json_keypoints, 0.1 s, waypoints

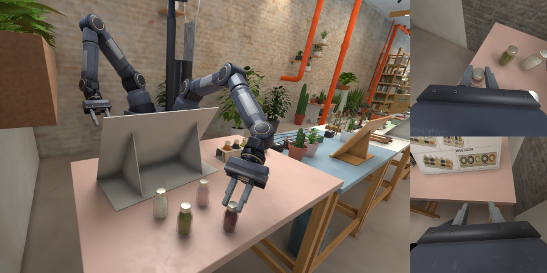R 425 -68 129, 32 69 -64, 91 -42 0, 46. L 644 598 86, 76 -14 -63, -18 -98 0, 27. Base. Camera 1058 657 403, -89 -32 -33, -37 93 9
{"right": {"points": [386.2, -151.5, 206.7, 394.7, -54.2, 129.5, 454.9, -82.2, 129.4]}, "left": {"points": [552.7, 614.4, 161.7, 639.7, 574.8, 85.5, 648.1, 621.0, 85.5]}, "base": [0.0, 0.0, 0.000]}

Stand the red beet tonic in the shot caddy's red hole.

{"right": {"points": [386.0, -151.6, 206.5, 393.8, -54.2, 129.4, 454.2, -81.8, 129.3]}, "left": {"points": [552.4, 615.3, 191.2, 640.6, 580.3, 115.6, 647.2, 615.5, 115.5]}, "base": [0.2, -0.3, -0.001]}
